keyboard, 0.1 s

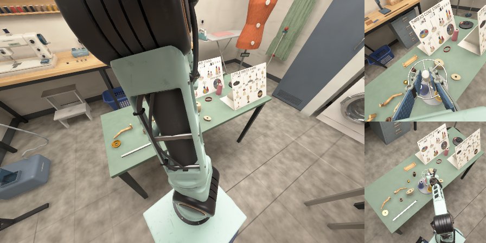R 30 411 633, 2 72 70, 100 0 -3, 24. Base. Camera 705, 0 74 67, 100 0 0

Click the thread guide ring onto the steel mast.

> f2 x24
